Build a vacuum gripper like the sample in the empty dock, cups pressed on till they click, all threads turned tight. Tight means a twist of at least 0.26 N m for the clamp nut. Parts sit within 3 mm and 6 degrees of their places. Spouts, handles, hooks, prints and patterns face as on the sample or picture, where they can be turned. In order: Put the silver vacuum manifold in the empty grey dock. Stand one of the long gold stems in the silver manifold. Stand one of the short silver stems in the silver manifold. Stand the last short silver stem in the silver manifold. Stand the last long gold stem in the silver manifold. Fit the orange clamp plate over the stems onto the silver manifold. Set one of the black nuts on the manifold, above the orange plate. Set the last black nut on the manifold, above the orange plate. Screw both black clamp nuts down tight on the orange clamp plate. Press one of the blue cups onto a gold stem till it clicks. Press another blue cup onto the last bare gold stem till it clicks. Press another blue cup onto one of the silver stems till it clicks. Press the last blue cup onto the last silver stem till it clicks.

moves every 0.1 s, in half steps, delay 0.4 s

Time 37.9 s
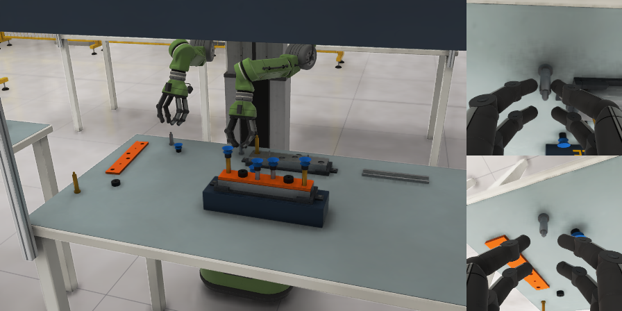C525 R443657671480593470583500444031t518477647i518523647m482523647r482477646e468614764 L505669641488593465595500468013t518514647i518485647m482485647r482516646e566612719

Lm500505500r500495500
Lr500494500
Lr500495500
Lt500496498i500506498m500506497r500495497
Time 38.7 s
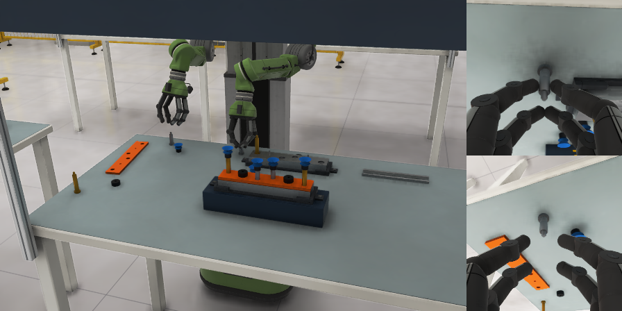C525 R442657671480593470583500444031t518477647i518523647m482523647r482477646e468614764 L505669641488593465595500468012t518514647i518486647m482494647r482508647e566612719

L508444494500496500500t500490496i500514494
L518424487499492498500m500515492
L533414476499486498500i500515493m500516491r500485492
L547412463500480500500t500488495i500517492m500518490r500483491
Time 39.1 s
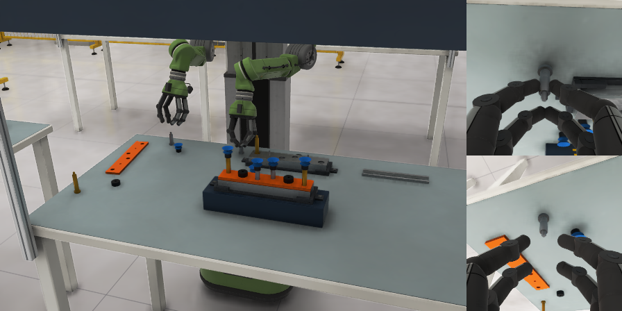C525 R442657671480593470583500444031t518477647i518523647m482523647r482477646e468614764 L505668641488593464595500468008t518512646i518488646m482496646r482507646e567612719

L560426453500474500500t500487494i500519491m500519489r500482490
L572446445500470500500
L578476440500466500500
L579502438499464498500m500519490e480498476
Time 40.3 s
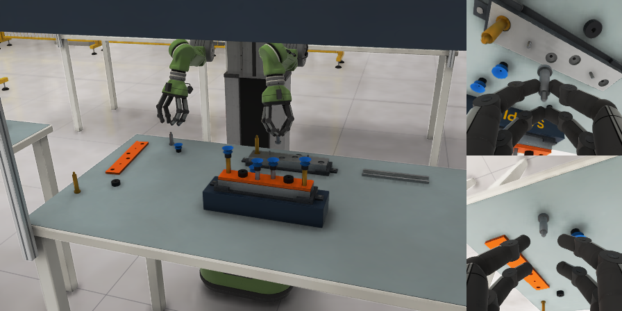C525 R443657671480593470583500444031t518477647i518523647m482523647r482477646e468614764 L538650616506593463599500515007t518511646i518488646m482496646r482507646e558608711

hold
hold
R497514497 L500512504500498500500
R492530493 L499522507
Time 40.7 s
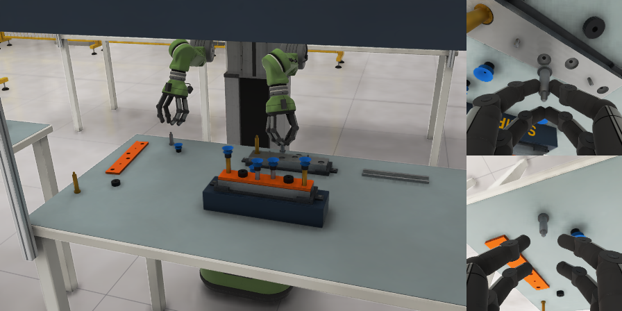C525 R443657671480593470583500444031t518477647i518523647m482523647r482477646e468614764 L541656614508593463598499519007t518511646i518488646m482496646r482507646e558610710

R490546487 L498524505
R488552483 L499520503
R490542487500498500500 L501516502
R494528492 L501512502
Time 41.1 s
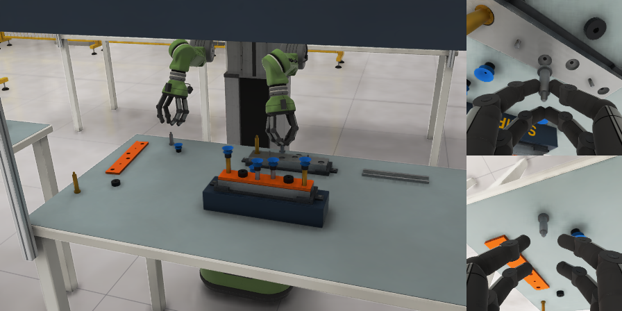C525 R442658670480593470583500444031t518477647i518523647m482523647r482477646e468614764 L541657614507593463598500520007t518511646i518488646m482496646r482507646e558610710

L501508502
R501502502
hold
hold
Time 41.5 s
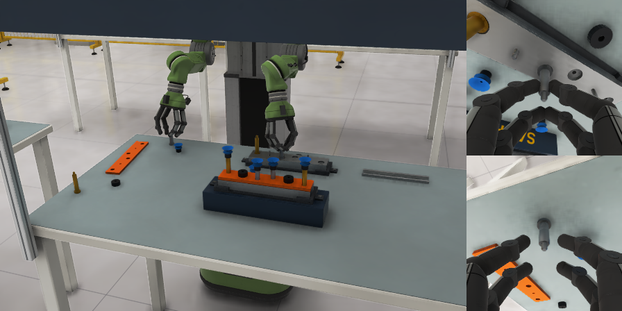C525 R440668667480593470583500445031t518477647i518523647m482523647r482477646e468617761 L540662615508593463598500520007t518511646i518488646m482496646r482507646e558611711

Rt500504500i500497500m500497500r500502500 Lt500491496i500514494m500515492r500486493
Rt500506500i500494500m500495500r500505500 Lt500497499i500505498m500505498r500495498
Rt500506500 Lt500501500i500499500m500499500r500501500
Rt500506500i500494500m500495500r500505500 Lt500501500i500499500m500499500r500501500
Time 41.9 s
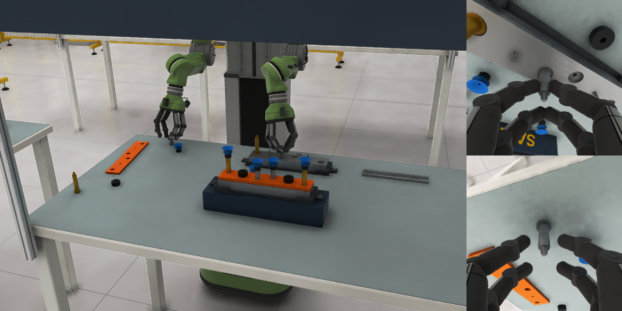C525 R440670667480593470584500445031t518477647i518523647m482523647r482477646e468617761 L540663615508593463598500520007t518511646i518488646m482496646r482507646e558612711

Rt500506500i500494500m500495500r500505500 Lt500502500i500498500m500498500r500501500
Rt500506500i500494500m500495500r500505500 Lt500502500i500498500m500498500r500502500
Rt500506500i500494500m500495500r500505500 Lt500506500i500494500m500493500r500507500
Rt500501499i500499499m500495500r500505500 Lt500510500i500490500m500484500r500513500
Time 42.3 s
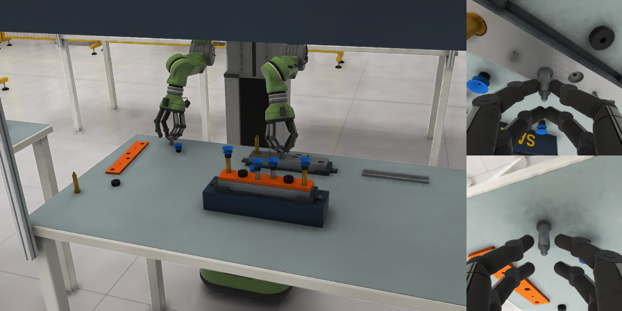C525 R440669667480593470584500445021t518482647i518519647m482519647r482481646e468617761 L540663615508593463598500520009t518512646i518487646m482495646r482508646e558612711

Rt500500499i500499499m500495500r500505500 Lt500507500i500492500r500512500
Rm500495500r500505500 Li500496500
Rm500495500r500505500
Rm500495500r500505500 Lm500498500
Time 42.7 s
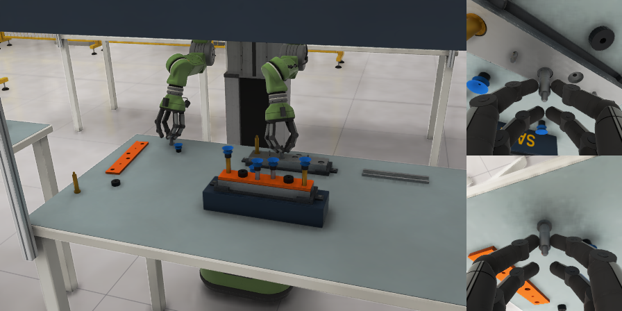C525 R440669667480593470584500445010t518488647i518514647m482513647r482486646e468617761 L540663615508593463598500520015t518516646i518485646m482492647r482511646e558612711

Rt500503499i500495498m500496498r500503498
Rt500508497i500487495m500490495r500510495
Rt500510496i500485494m500487493r500513493
Rt500510496
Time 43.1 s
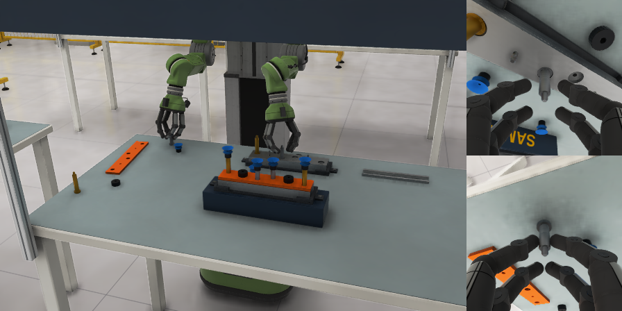C525 R440670667480593470584500445011t518487647i518514647m482508647r482492647e468617761 L540663615508593463598500520029t518523646i518477646m482478647r482522646e558612711

R501496502t500511495i500486494m500487493 L501498502
R501484502i500485494r500513494 L500490504
R503466501 L500480509
R515448500500494500500m500487493r500514493 L498468514
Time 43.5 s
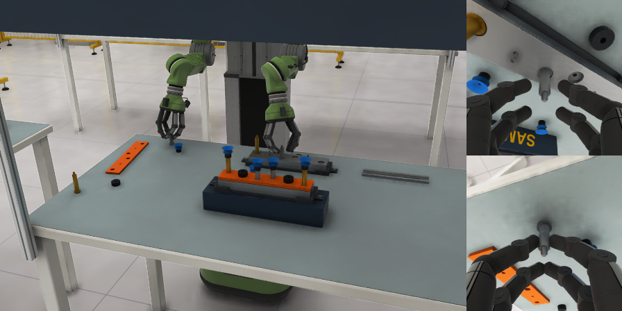C525 R440669667480593470584500445008t518488646i518512646m482505646r482494646e468617761 L540663615508593463598500520029t518523646i518477646m482477647r482523646e558612711

R535436500500484500500t500511495i500484493m500486493 L497458517
R562442496500472500500r500515493 L498458519
R583454495500462500500t500513495i500482492m500484492r500516492 L497464517
R594462495500456500500t500514494i500480491m500483491r500518491 L499476512
